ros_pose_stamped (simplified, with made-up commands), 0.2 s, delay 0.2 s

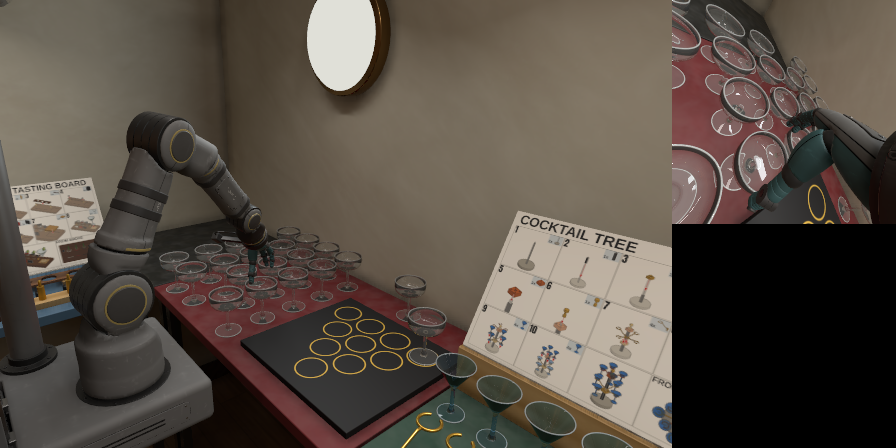R 462 221 954, 0 0 -100, 81 59 0, 81, tips 13 -16 100, 18 95 101, 3 96 102. Base. Camera -96 -742 1447, 62 73 -31, 77 -64 2
pose: {position: {x: 0.4624, y: 0.2205, z: 0.9539}, orientation: {x: 0.455, y: 0.890, z: 0.002, w: 0.001}}
gripper: {position: 0.0806}
thumb: {thumb_x: 0.0129, thumb_y: -0.0164, thumb_z: 0.1000}
index: {index_x: 0.0177, index_y: 0.0952, index_z: 0.1011}
middle: {middle_x: 0.0031, middle_y: 0.0959, middle_z: 0.1022}
base: {forward: 0.0000, left: 0.0000, turn_left: 0.000}

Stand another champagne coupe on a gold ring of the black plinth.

pose: {position: {x: 0.4621, y: 0.2202, z: 0.9219}, orientation: {x: 0.456, y: 0.890, z: 0.002, w: 0.001}}
thumb: {thumb_x: 0.0129, thumb_y: -0.0113, thumb_z: 0.1020}
index: {index_x: 0.0177, index_y: 0.0895, index_z: 0.1037}
middle: {middle_x: 0.0032, middle_y: 0.0934, middle_z: 0.1032}
base: {forward: 0.0000, left: -0.0001, turn_left: -0.001}
